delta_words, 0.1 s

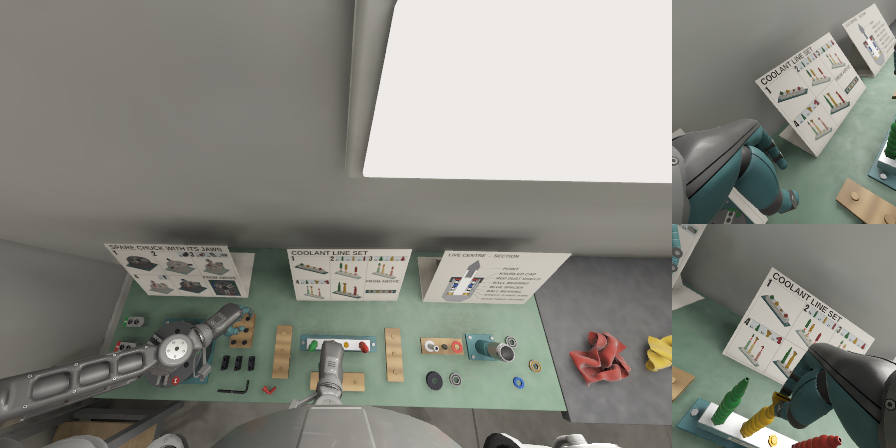R -24 805 -116, -1 100 1, 14 -1 99, 0, tips 14 38 124, 16 54 126, 7 45 63, -10 42 56. L -293 793 -29, 18 98 -10, -47 -1 -88, 18, tips 15 -23 124, 15 -70 126, 6 -43 74, -10 -41 66. Base. Head 0 69. Camera 1817, 0 93 36, 100 0 0

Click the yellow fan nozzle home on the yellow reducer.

R right 2 down 18 near 5 tipaway 0t507536481i508463477m500500500r500500500 L near 1 open 1t500500500i500500500m500500501r500500500 E499500
